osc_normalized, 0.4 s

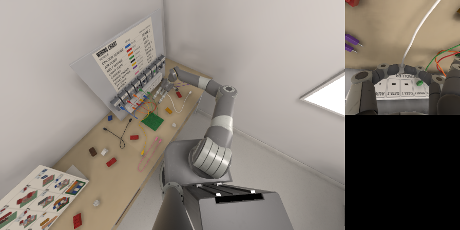R 717 197 68, 16 41 -90, -88 47 7, 10, tips 0 -20 159, 30 125 157, 0 14 160, -30 126 156. Base. Head -4 62. Camera 4 152 924, 47 -3 -88, -7 -100 0

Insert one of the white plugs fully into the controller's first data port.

[-0.061, 0.155, 0.247, -0.037, 0.030, -0.036, 1.00, 0.000, 0.000, 0.000, 0.000, 0.000, 0.000, 0.000, 0.000, 0.000, 0.000, 0.000, 0.000, 0.000, 0.000, 0.000, 0.000, 0.000]
